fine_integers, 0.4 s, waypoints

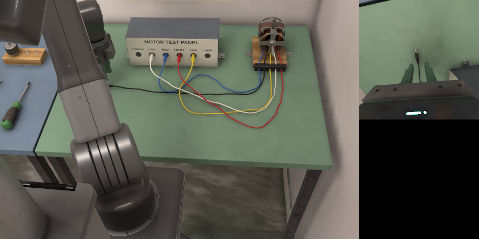R 517 166 857, 0 0 -100, 100 -6 0, 29. Camera -326 -226 1699, 62 12 -77, 12 -99 -6
51747,16553,85695,22804,21543,-36,2851

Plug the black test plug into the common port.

51277,17337,84834,22114,22304,44,2851
